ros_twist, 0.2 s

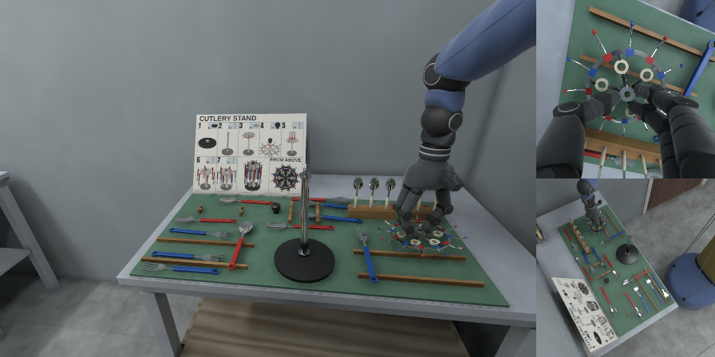R 684 -589 76, -9 1 -100, -27 96 3, 15, tips 0 -19 176, 15 22 178, -15 15 177. Base. Camera 76 -320 504, 88 16 -44, 15 -99 -5

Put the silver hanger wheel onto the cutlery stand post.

twist: {linear: {x: -0.001, y: 0.000, z: 0.016}, angular: {x: 0.00, y: 0.00, z: 0.00}}
gripper: {position: 0.000}
thumb: {thumb_x: 0.000, thumb_y: 0.006, thumb_z: -0.002}
index: {index_x: 0.000, index_y: -0.005, index_z: -0.002}
middle: {middle_x: 0.000, middle_y: -0.006, middle_z: -0.002}
cmd_vel: {linear: {x: 0.000, y: 0.000}, angular: {z: 0.00}}
